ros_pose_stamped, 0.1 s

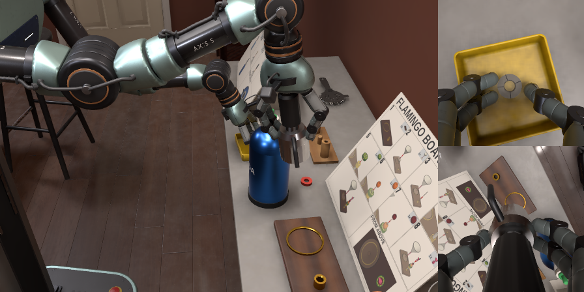R 719 -144 345, 15 2 -99, -94 32 -14, 45, tips 0 -31 145, 12 31 146, -12 31 146. L 623 258 27, 45 2 -89, 4 -100 -1, 28, tips 0 23 145, 12 -22 147, -12 -22 147. Base. Camera 702 -837 815, -14 80 -59, 99 15 -3
right_pose: {position: {x: 0.7187, y: -0.1437, z: 0.3446}, orientation: {x: -0.584, y: 0.808, z: -0.036, w: 0.069}}
right_gripper: {position: 0.0447}
right_thumb: {thumb_x: 0.0000, thumb_y: -0.0310, thumb_z: 0.1449}
right_index: {index_x: 0.0115, index_y: 0.0310, index_z: 0.1462}
right_middle: {middle_x: -0.0115, middle_y: 0.0306, middle_z: 0.1461}
left_pose: {position: {x: 0.6232, y: 0.2576, z: 0.0275}, orientation: {x: -0.973, y: -0.018, z: -0.230, w: 0.007}}
left_gripper: {position: 0.0283}
left_thumb: {thumb_x: 0.0000, thumb_y: 0.0232, thumb_z: 0.1454}
left_index: {index_x: 0.0115, index_y: -0.0221, index_z: 0.1466}
left_middle: {middle_x: -0.0115, middle_y: -0.0222, middle_z: 0.1467}
base: {forward: 0.0000, left: 0.0000, turn_left: 0.000}

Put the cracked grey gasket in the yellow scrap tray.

right_pose: {position: {x: 0.7183, y: -0.1435, z: 0.3456}, orientation: {x: -0.584, y: 0.808, z: -0.036, w: 0.069}}
right_gripper: {position: 0.0298}
right_thumb: {thumb_x: 0.0000, thumb_y: -0.0053, thumb_z: 0.1360}
right_index: {index_x: 0.0115, index_y: 0.0091, index_z: 0.1402}
right_middle: {middle_x: -0.0115, middle_y: 0.0111, middle_z: 0.1409}
left_pose: {position: {x: 0.6230, y: 0.2578, z: 0.0285}, orientation: {x: -0.973, y: -0.018, z: -0.230, w: 0.007}}
left_gripper: {position: 0.0322}
left_thumb: {thumb_x: 0.0000, thumb_y: 0.0249, thumb_z: 0.1454}
left_index: {index_x: 0.0115, index_y: -0.0238, index_z: 0.1466}
left_middle: {middle_x: -0.0115, middle_y: -0.0242, middle_z: 0.1466}
base: {forward: -0.0001, left: 0.0000, turn_left: 0.000}
